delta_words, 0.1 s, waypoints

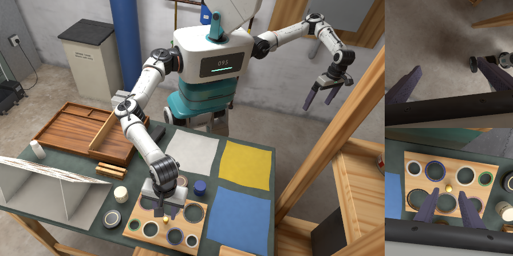R -36 799 353, 0 100 0, -97 0 24, 45. L 659 746 898, 0 100 0, -93 0 -37, 128. Base. Camera 898, 5 73 69, 100 -7 0

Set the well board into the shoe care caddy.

R left 1 tipaway 0 L away 1 B500500500
